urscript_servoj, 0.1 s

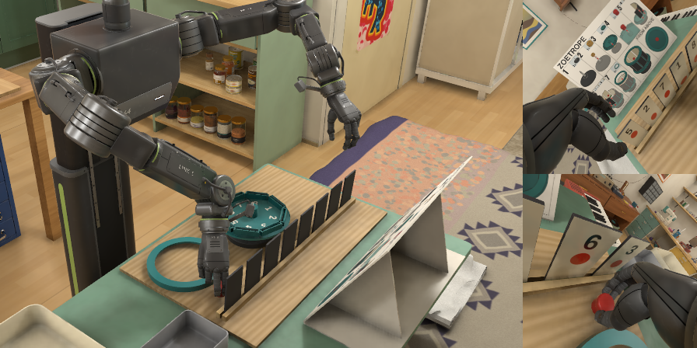R joints 103 27 -137 100 62 -70 134, 545 -209 32, 0 0 -100, 65 -76 0, 23, tips 13 21 105, 20 57 105, 5 57 106, -8 34 50, -18 34 45. L joints 109 61 -110 108 75 -52 39, 557 241 196, 0 -1 -100, -97 26 0, 40, tips 13 -13 105, 20 -65 106, 5 -65 106, -9 -34 55, -18 -33 50. Torso joints 756. Base. Camera 1185 -995 943, -48 70 -53, 81 59 4
servoj([1.8007, 0.4711, -2.3835, 1.7382, 1.0744, -1.2256, 2.3331]) # right
rq_move(181) # right
set_thumb([0.013, 0.021, 0.105]) # right
set_index([0.020, 0.057, 0.105]) # right
set_middle([0.005, 0.057, 0.106]) # right
set_ring([-0.008, 0.034, 0.050]) # right
set_little([-0.018, 0.034, 0.045]) # right
servoj([1.8991, 1.0563, -1.9261, 1.8833, 1.3095, -0.9151, 0.6874]) # left
rq_move(129) # left
set_thumb([0.013, -0.013, 0.105]) # left
set_index([0.020, -0.065, 0.106]) # left
set_middle([0.005, -0.065, 0.106]) # left
set_ring([-0.009, -0.034, 0.055]) # left
set_little([-0.018, -0.033, 0.050]) # left
set_torso([0.756])
set_base([0.000, 0.000, 0.0000])

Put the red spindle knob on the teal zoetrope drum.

rq_move(227) # right
set_thumb([0.014, 0.033, 0.102]) # right
set_index([0.019, 0.053, 0.104]) # right
set_middle([0.005, 0.051, 0.103]) # right
set_ring([-0.008, 0.035, 0.048]) # right
set_little([-0.018, 0.035, 0.043]) # right
servoj([1.8998, 1.0552, -1.9270, 1.8839, 1.3054, -0.9168, 0.6913]) # left
